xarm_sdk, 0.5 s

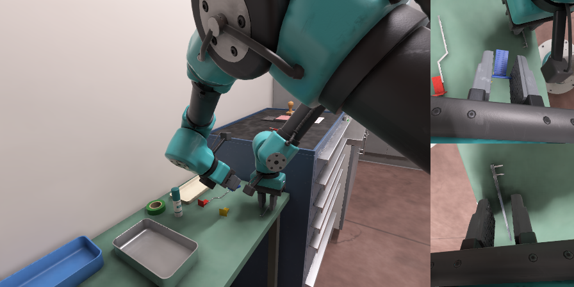R 618 -25 21, -2 -1 -100, 94 33 -2, 24. L 670 80 117, -6 -70 -71, -100 8 1, 24. Camera 243 450 430, 76 -57 -32, -62 -79 -6
right.set_servo_cartesian([617.7, -24.5, 20.7, -178.9, 0.0, 109.4])
right.set_gripper_position(215)
left.set_servo_cartesian([670.0, 80.1, 117.1, 178.9, -44.9, -93.6])
left.set_gripper_position(216)

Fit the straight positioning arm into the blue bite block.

right.set_servo_cartesian([617.6, -24.4, 16.3, -179.0, 0.1, 109.4])
right.set_gripper_position(129)
left.set_gripper_position(2)
